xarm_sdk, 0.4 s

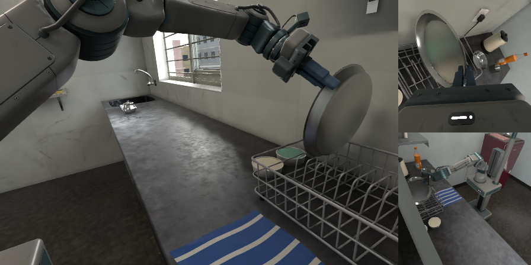R 766 46 314, 35 -71 -61, -40 -70 59, 6. Camera 327 -228 388, 40 85 -33, 89 -45 -8
arm.set_servo_cartesian([766.1, 46.3, 314.3, 136.2, -31.9, -2.7])
arm.set_gripper_position(45)

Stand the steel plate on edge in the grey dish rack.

arm.set_servo_cartesian([763.1, 52.7, 308.4, 131.8, -32.2, -2.6])
arm.set_gripper_position(0)
